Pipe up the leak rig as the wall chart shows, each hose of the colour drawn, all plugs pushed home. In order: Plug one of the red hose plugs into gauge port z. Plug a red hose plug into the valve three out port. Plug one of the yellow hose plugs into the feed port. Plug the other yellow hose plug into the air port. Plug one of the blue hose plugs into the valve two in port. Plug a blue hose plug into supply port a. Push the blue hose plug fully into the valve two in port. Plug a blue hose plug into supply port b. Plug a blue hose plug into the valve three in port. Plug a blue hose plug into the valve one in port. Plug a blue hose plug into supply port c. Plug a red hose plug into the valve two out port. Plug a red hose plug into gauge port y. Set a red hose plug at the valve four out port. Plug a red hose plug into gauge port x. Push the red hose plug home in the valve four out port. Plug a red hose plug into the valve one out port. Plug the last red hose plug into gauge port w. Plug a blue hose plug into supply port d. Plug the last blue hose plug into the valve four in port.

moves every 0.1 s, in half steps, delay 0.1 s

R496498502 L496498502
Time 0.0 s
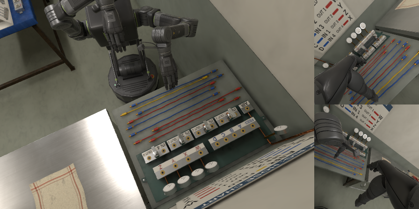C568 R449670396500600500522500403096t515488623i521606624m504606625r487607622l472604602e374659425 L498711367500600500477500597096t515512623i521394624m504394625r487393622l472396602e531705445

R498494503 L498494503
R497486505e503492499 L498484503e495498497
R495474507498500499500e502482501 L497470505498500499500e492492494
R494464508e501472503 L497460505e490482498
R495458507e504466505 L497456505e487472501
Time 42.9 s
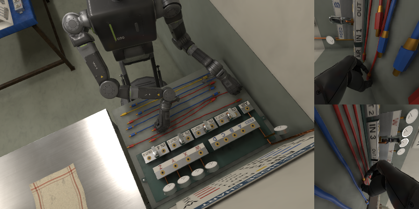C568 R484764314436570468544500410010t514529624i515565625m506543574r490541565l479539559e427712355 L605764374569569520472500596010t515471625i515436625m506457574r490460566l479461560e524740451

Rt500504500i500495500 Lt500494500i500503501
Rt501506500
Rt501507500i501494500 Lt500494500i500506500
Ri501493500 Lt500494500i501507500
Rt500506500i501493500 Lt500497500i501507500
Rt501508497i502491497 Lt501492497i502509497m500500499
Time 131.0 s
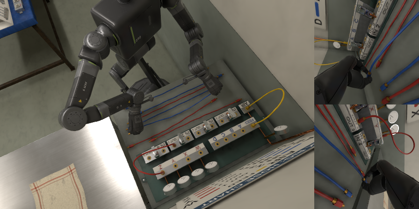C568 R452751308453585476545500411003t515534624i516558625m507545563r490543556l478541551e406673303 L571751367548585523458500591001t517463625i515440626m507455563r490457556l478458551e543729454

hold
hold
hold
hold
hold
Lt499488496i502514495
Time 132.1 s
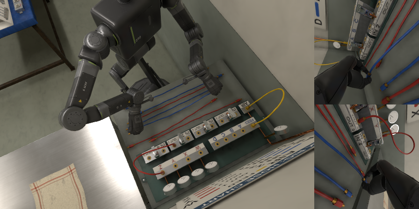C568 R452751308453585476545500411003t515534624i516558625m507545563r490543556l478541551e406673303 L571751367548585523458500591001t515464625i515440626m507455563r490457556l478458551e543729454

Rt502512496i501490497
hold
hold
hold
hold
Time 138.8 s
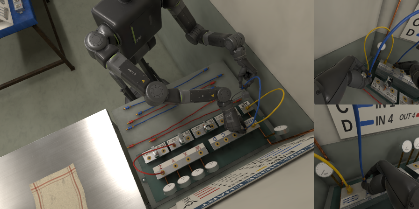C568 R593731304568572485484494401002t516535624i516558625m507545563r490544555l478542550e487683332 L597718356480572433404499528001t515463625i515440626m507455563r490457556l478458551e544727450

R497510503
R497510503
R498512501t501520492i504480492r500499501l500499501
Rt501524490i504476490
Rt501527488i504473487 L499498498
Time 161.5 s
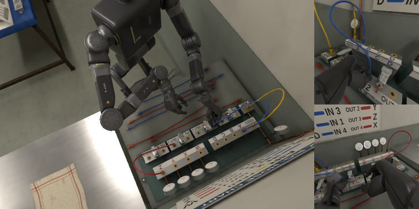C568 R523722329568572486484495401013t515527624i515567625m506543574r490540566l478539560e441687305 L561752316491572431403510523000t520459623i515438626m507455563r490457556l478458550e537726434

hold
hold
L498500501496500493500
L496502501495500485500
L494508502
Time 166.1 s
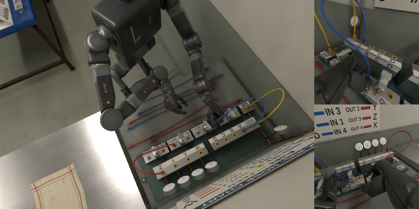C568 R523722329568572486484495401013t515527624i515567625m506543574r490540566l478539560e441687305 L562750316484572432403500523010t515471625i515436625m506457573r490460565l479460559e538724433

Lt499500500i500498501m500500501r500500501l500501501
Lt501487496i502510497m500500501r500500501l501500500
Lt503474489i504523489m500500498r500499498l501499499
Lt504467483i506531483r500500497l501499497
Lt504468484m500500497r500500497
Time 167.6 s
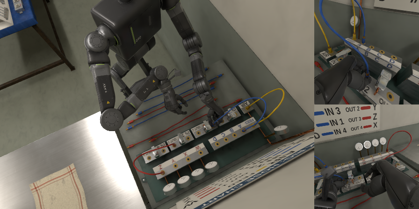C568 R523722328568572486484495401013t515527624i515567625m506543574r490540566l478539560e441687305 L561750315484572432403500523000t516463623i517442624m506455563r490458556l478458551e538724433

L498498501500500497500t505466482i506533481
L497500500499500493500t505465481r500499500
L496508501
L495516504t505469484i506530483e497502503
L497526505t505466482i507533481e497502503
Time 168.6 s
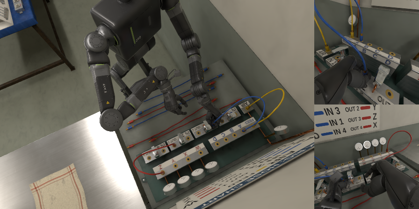C568 R522722328568572486484496401013t515527624i515567625m506543574r490540566l478539560e441687305 L560754313486571431403505524000t523452619i517446623m506455563r490457556l478458551e537725432

L506508519i506530482e502502506
L507498515e504498502
L509498513i506532481e504498502
L507498515t498475485
L506498516500498500500
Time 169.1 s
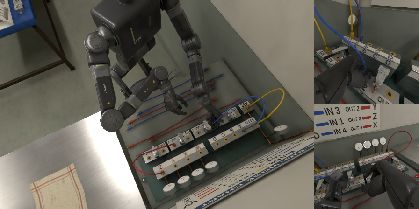C568 R523722328568572486484495401013t515527624i515567625m506543574r490540566l478539560e441687305 L560754313486572432403504524000t523452620i517446623m506455563r490457556l478458551e537725432

hold
Lt498474484
Lt498480489i505525487
Lt499493497i501509497
L506498516t500501500i500499500
L506496516t500501500
L507496518t500501499i500499499
L507488520t499501499i500500499
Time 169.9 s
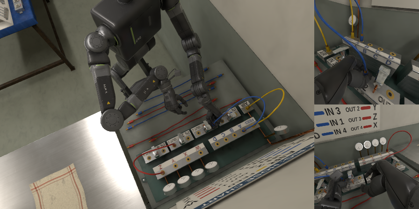C568 R523722328568572486484495401013t515527624i515567625m506543574r490540566l478539560e441687305 L560754314487572432403504523000t524455621i517442625m506455563r490457556l478458551e537725433

L506478529t497506500i500497499m500500502r500501501l500501501
L509460545t492510502i499495500r500500503l500500503
L512448553t490512502i499495500m500502507r500501504l500501504
L506460537t493509502i499496501m500501507r500503505l501502506
Lt497504501i499500500m500500503r500502506
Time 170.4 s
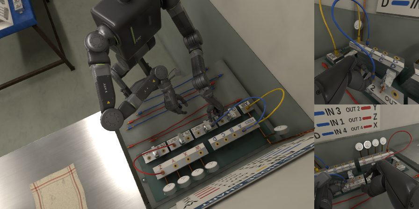C568 R523722329568572486485495401013t515527624i515567625m506543574r490540566l478539560e441687305 L563747323487572432403504522008t518468623i516434625m506456566r490458559l478458554e541726440

L498496501m500500502l500500502
Lm500500502r500499503l500500502
Lr500500502
Lm500500502l501501502
Lt500501500m500500502
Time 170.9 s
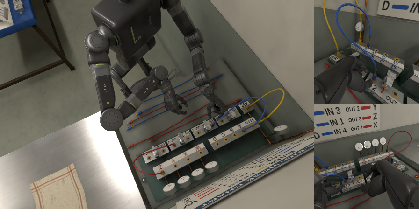C568 R523722328568572486484495401013t515527624i515567625m506543574r490540566l478539560e441687305 L562745324487572432403504523012t515472624i515434625m507457571r490460566l478460559e541726441

L500502497t500499500i500499500m500500503
L498508486501500502500t501492499i501506499m500500501r500500499l500500499
L496512477501500504500t500499500i500501500m500499501r500500501l501500500e499492477
L495512475t501494499i501505499r500500499l500500499e498492476
L496514477500500503500t501486495i502514496m500500497r500500497l500500498e493492477
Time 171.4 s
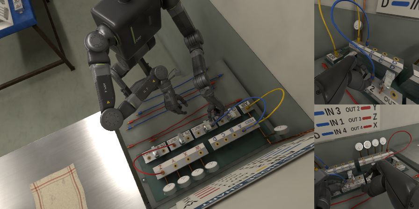C568 R523722328568572486484495401013t515527624i515567625m506543574r490540566l478539560e441687305 L562747320486572432403502523007t515469624i515436625m507457574r490460566l479461559e541725438

L497514479500500503500t500499500i500500501m499500500r500500499l500500501
L497510484500500503500t499507502i499495502r500500501l500500501
L498504494t499513503i498490503m500500502
Li499494501
Lt500502500i499498500
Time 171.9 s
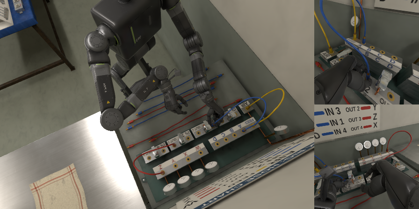C568 R523722329568572486484495401013t515527624i515567625m506543574r490540566l478539560e441687305 L562750316484572432403500523011t515471624i515435626m506456574r490460566l478461560e539724433

L500498503i500501500
hold
Lt500497500i500504500
Lt500495500i501507500
Li501507500
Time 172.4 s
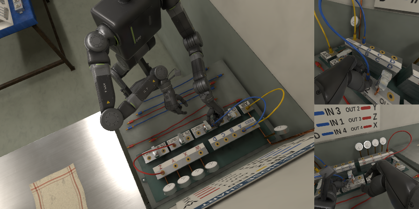C568 R523722329568572486484495401013t515527624i515567625m506543574r490540566l478539560e441687305 L562750316484572432403500523009t515470624i515437626m506457574r490460566l478461560e539724433

Lt500496500i500503499
Lt500496500i500500499
Lt500500499i500503499
Lt501488496i503517495m500500499r500500499l501500499
Lt502481493i505525491m500500497r500500497l501500497
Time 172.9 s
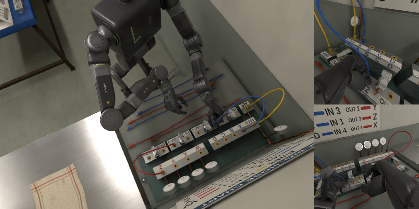C568 R523722328568572486484495401013t515527624i515567625m506543574r490540566l478539560e441687305 L562750316484572432403500523004t515466624i515440626m506456574r490460566l478461560e539724433

Lt501484495i503519493
Lt502483494m500500497r500500497l501500497
Lt502482494i503518493m500500497r500500497l501500498
Lt502481493m500500497l500500498
Li504519492m500500497r500500497l500500498
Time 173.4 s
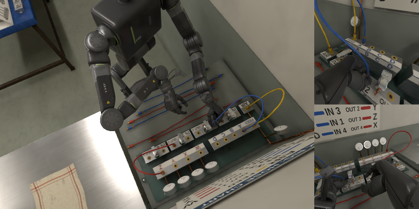C568 R523722328568572486484495401013t515527624i515567625m506543574r490540566l478539560e441687305 L562750316484572432403500523002t515466624i516443625m507456570r490460561l479461556e539724433

Lt502480492i504520491m500500497l500500498
Li503521491m500500497r500499497l500499498
Lt503479492i499522489m500500497l500499498
Lt505477490i497524487m500500497
Lt508474488i500526485m500499498r499499499l500499499
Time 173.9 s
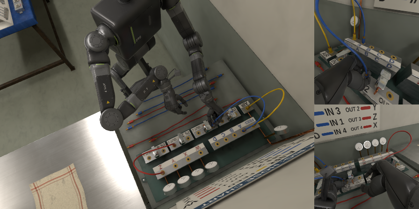C568 R522722328568572486484495401013t515527624i515567625m506543574r490540566l478539560e441687305 L561750315484572432403500523000t513462623i520446625m507456565r490459558l479460552e539724433

Lt509471486i504528484m500499498l500499499
Lt505472485i505528483r500499499
Lt500476487r500499499l500499499
Li506527484r500498499
Li506529482
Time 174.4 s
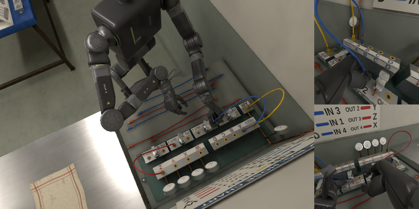C568 R523722328568572486484495401013t515527624i515567625m506543574r490540566l478539560e441687305 L561749314484571432403500523000t521455620i517449623m507455563r490458556l478458551e539723432

hold
Lt494503502i500502499m500501511r500503510l501503508
Lt496490497i503515493m500501509r500503508l501503507
L506502513503498503500t498476488i506528484m500500504r500501503l501501503
L507502515504498507500t500470482i507534478m500500497r500500497l501499498
L509508516504498507500t500470482i508534478
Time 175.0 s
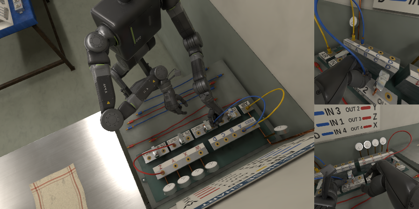C568 R523722328568572486484495401013t515527624i515567625m506543574r490540566l478539560e441687305 L561749315483571432403500523000t521454621i517447624m507456571r490460563l479461557e539723433

L509518516m500500497r500500497l500500498
L506528519t492508504i499496501m499500506r500500506l500501505
L503536519t493497499i502510496m499500506r500500505l500501504
L503544519t495482491i505524487m500500502r500499502l500500501
L503540519t498467480i508537476m500500497r500500497
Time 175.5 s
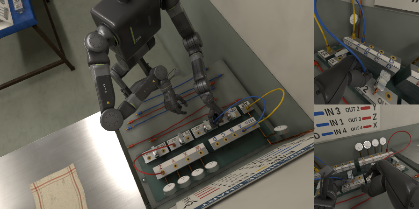C568 R522722329568572486484495401013t515527624i515567625m506543574r490540566l478539560e441687305 L561751315481571432403497523000t523456623i517445625m506457572r490460564l479461558e539724433

L504536520t498469481r500500497l501500497
L504536523i507536477m500500497r500500497l501499498
L507526523m500500497r500500497l501499498
L510512521m500500497l500500498
L511508519m500500497r500499497l500500498
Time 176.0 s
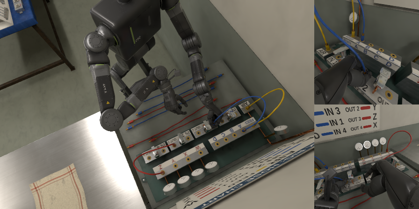C568 R522722328568572486484495401013t515527624i515567625m506543574r490540566l478539560e441687305 L560753314482570431403498524000t525451620i517446624m506456568r490459560l479460555e538724433

L511508519
Lm500500497l500499498
Lm500499498r499499498
Lt498474484i507534479
L510506521t498487494i503518492r500499500
L510500521t500501500i501500500m500501501r501501501l500501501
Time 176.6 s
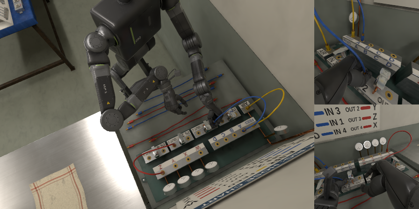C568 R522722328568572486484495401013t515527624i515567625m506543574r490540566l478539560e441687305 L561752314482571432403497523000t525451620i517446624m506455563r490458556l478459551e538724432

L510498521i501499500
L510498521t500501499i501499499l500500501
L511492522t499500499i500500499
L512484526t498500499i500500499e517498517
L515468539t493509501i499495499m500501503r500501502l500500502e526498530
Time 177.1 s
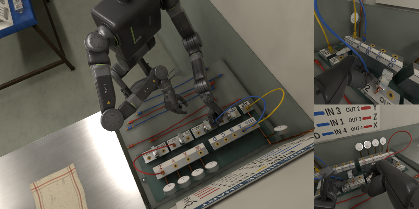C568 R523722329568572486484495401013t515527624i515567625m506543574r490540566l478539560e441687305 L561751316481572433403496523000t527459622i517439626m506456564r491459558l478459553e539724433

L519450555t489511501i498494499m500500507r499499504l500500503
L516454549t487511500i497493499r499500505l500501503
L507476523t494507501i499498501m500500504l500500503
Lt498502501m500500502
Lm500500502r500500502
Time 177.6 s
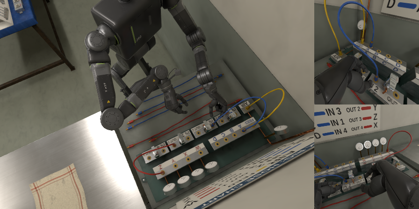C568 R523722329568572486485495401013t515527624i515567625m506543574r490540566l478539560e441687305 L565743325482572433403496522014t514473624i515432625m506457571r490459563l478460557e544724441

Lm500500502r500500502l501500501
Lr500500502
L500498503t501499500i500502500m500499502r500500502l501501502
L496504495t500499500
L493510485499500498500
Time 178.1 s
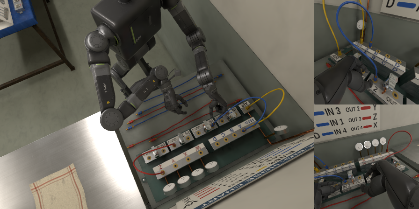C568 R523722329568572486484495401013t515527624i515567625m506543574r490540566l478539560e441687305 L564744325482572433403496522012t515472624i515434626m506457574r490459566l479460559e544724440

L492512481
L494512481499500496500
L493512482
L493514482499500496500
L493514482
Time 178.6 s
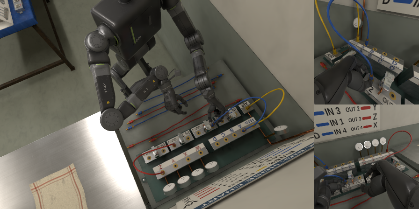C568 R523722328568572486484495401013t515527624i515567625m506543574r490540566l478539560e441687305 L562748319483572433403499523011t515472624i516435626m506456575r490459566l479461559e540724436

L491512484
L495506491499500498500
hold
hold
hold
Lt500497500i500505500
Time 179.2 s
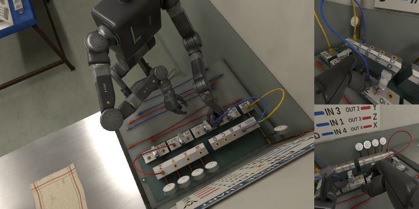C568 R523722328568572486484495401013t515527624i515567625m506543574r490540566l478539560e441687305 L561750316484572432403500523011t515472624i516435626m506456575r490459566l479461559e539724433

Lt500495500i500506500
Li500507500
Lt500495500i500502499
Lt500496500
Lt500499500i501505499
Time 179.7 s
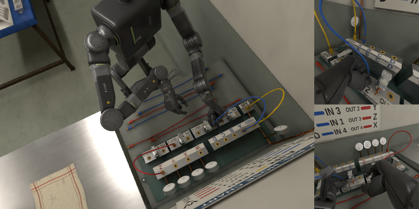C568 R523722329568572486484495401013t515527624i515567625m506543574r490540566l478539560e441687305 L562750316484572432403500523004t515467625i515440626m506456575r490459566l479461559e539724433

Lt501486495i503520494m500500498r500500498l500500499
Lt503473488i506532486m500500497r500500497l500500497
Lt505465482i508538479m500500497
Lm500500497r500500497l501499497
Lt505465482i508537479m500500497r500500497
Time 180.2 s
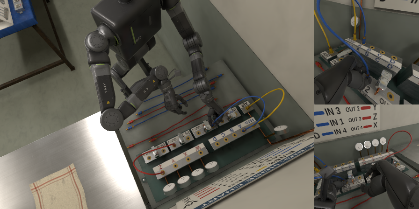C568 R523722328568572486484495401013t515527624i515567625m506543574r490540566l478539560e441687305 L562750316484572432403500523000t515464624i516443626m506456571r490460563l479460556e539724433

Lt504473488i506530485m500500497l501499498
Lt504473487i506531484m500500497r500500497l500500498
Lt504469485i507535481m500500497l500500498
Lt505466482i508537478m500500497r500499497l500500498
Lm500500497l500499498
Lm500500497r500499498
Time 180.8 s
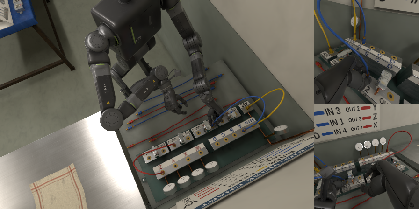C568 R523722328568572486484495401013t515527624i515567625m506543574r490540566l478539560e441687305 L561750316484572432403500523000t515464624i516443626m507456566r490459558l479459552e539724433

Lm500500497r500499498l500499499
hold
L500496503
hold
L499496498499500498500
Lt505474488i506531485m500499499r499499499l500500499
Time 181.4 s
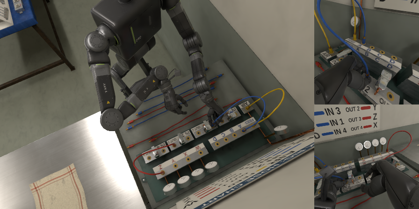C568 R523722328568572486484495401013t515527624i515567625m506543574r490540566l478539560e441687305 L561750316484572432403500523000t515463624i516443626m507456563r490458556l478458551e539724433

L497496500500500497500t504481493i504523490l500499499
L497498500t503485495i503519493
Lr500499500
L498498501l500501500
hold
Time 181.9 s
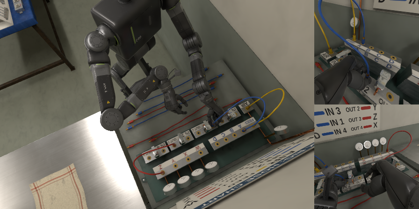C568 R523722329568572486484495401013t515527624i515567625m506543574r490540566l478539560e441687305 L561750315486572432403502523001t515465624i516443626m507455562r490457555l478457550e538724432

hold
hold
L499498498t504482494i504519492m500500501
L499500498
L497506500t504482493i503520491
L497514503t504481492i500521490
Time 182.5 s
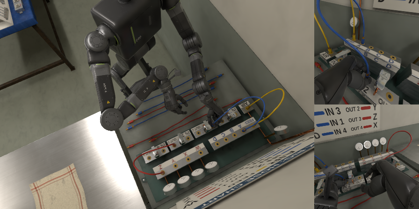C568 R523722329568572486484495401013t515527624i515567625m506543574r490540566l478539560e441687305 L561750315485572432403502523000t515464624i520444626m507455563r490457556l478458550e538724432

L498524507t501482492i499518491
L499528508t502479490i501522488e500504506
L500530513t503475487i504526484
L500528516t504472485i505530481
L499526517t505469482i507533478
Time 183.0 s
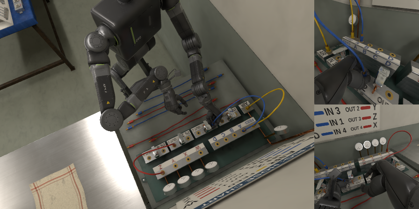C568 R523722328568572486484495401013t515527624i515567625m506543574r490540566l478539560e441687305 L560753313485571431403503523000t515458622i518449624m507455563r490457556l478458550e537724432

hold
L503512516t505469482i507534478
L506502513
L506500513
Li507535477
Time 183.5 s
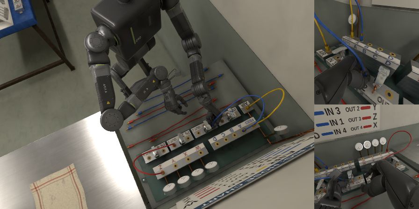C568 R523722328568572486484495401013t515527624i515567625m506543574r490540566l478539560e441687305 L560754313485572432403502524000t515457622i518449624m507455563r490457556l478458550e537724432

Lt505468481
hold
Lt504475487i505528484
L505500515t501491497i501510496
L505498515t500501500i500499500
Lt500501500
Lt500501499i500499499
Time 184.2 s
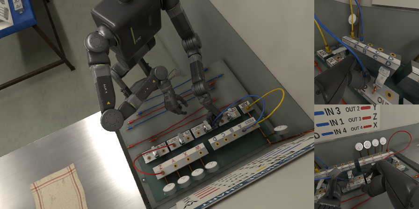C568 R523722328568572486484495401013t515527624i515567625m506543574r490540566l478539560e441687305 L560753314485572432403502523000t515459622i517447625m507455563r490457556l478458550e537724432

Lt500502499i500500499
L505500509t499506500i499496499m500500502r500501501l500501501
Lt499512502i498490500m500499504r500501502l501503503
Lt499513502i497488500m500501505r500502506l501501504
Lt500507502i497490500m500502507r500501504l501501503
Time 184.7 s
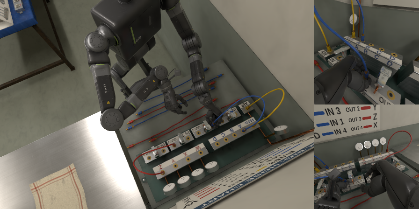C568 R523722329568572486484495401013t515527624i515567625m506543574r490540566l478539560e441687305 L561753315486572432403502523007t515468623i516438625m507454566r490458557l478460552e538724432

L500494506t500504501i499497500r500501506l501500506
L502488511i501501501m500501504r500501505
L504476520
L509460538t500499500i500502500m499500502
L511448549m499500502r500500501l500500501
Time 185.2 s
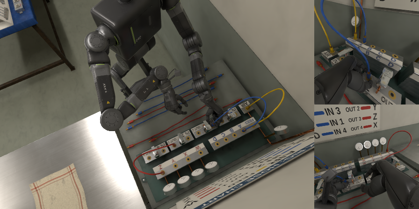C568 R523722328568572486484495401013t515527624i515567625m506543574r490540566l478539560e441687305 L561750318486572432403502523014t515474624i516433626m507457572r490460565l479461559e539725434

L507462539
hold
hold
hold
hold
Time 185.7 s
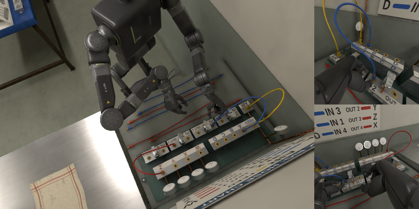C568 R523722329568572486484495401013t515527624i515567625m506543574r490540566l478539560e441687305 L563744323486572432403502523013t515473624i515433625m506457574r490460566l478461560e542725440

L498502494t500499500i500502500
L498510486498500501500t500494499i501505499l500500499e500494487
L497514481t500499500i500502500l501500500
L496514483501500502500t500494499i500506499m500500499r500500499l501500499
L496512483501500502500t500502501i499499501m500499500r500500501l501500500
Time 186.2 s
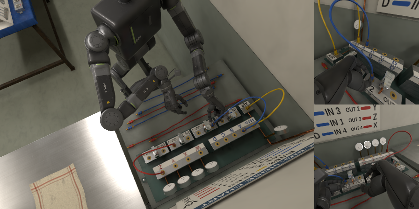C568 R523722329568572486484495401013t515527624i515567625m506543574r490540566l478539560e441687305 L562747320485572432403501523008t515470624i516436625m506457574r490460566l479461559e541725438

L497510484r500500501
L498506491l500500501
L499502498t500501500i500499500m500500501
hold
Lr500500499
hold
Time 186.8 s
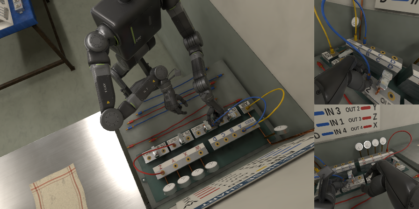C568 R523722329568572486484495401013t515527624i515567625m506543574r490540566l478539560e441687305 L562749317485572432403500523010t515471625i515435626m506456575r490460566l479461560e540724434

hold
Lt500494500i501506500
hold
Li501506500
Lt500495500i500501500
Lt501492498i501509497m500500499l500500499
Lt502479491i503523490m500500497r500500497l500500497
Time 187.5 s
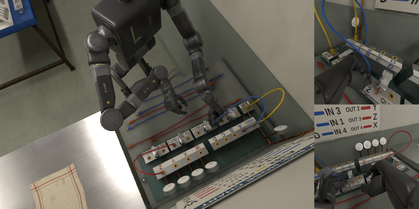C568 R523722329568572486484495401013t515527624i515567625m506543574r490540566l478539560e441687305 L562749317485572432403500522003t515466625i516439626m506456575r490460566l479461560e540724434

Lt504468484i507535482
Lt505465482i508536480m500500497r500500497l501500497
Lt505466482m500500497r500500497l501499498
Lm500500497l501499498
Lt504472487i506529486m500500497r500500497l500500498
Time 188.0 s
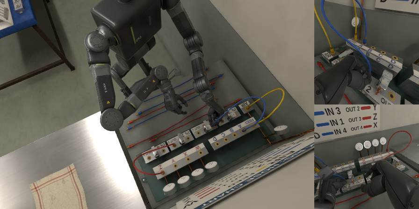C568 R523722329568572486484495401013t515527624i515567625m506543574r490540566l478539560e441687305 L562749317485572432403500522000t515463624i516442625m506456571r490460562l479460556e540724434

Lt502480492i504522491m500500497l500500498
Lt502485494i503517493m500500497r500499497l500500498
Li503518493m500500497l500499498
Lt502485495m500500497r500499498l500499498
hold
Lm500499497r500499498l500499499
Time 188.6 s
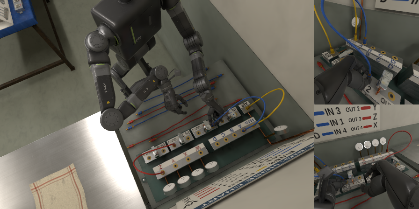C568 R523722329568572486484495401013t515527624i515567625m506543574r490540566l478539560e441687305 L562749317485572432403500522000t515464624i516442625m506456565r490459558l479459552e540724434

hold
hold
Lt503483494r499499499
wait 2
L499498498
L497498497
L497500497
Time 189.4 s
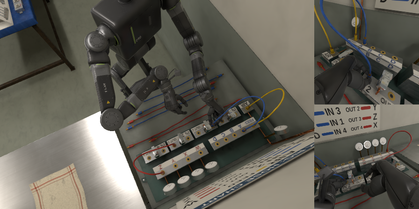C568 R523722329568572486484495401013t515527624i515567625m506543574r490540566l478539560e441687305 L562749317485572432403500522001t515464624i516442625m506455562r490457556l478458551e539724434

L497502500
L498504501t503480492i504520492
L498506501t503476490i504524489
L498506501t503473488i504527487
L498504501t504470486i503531484
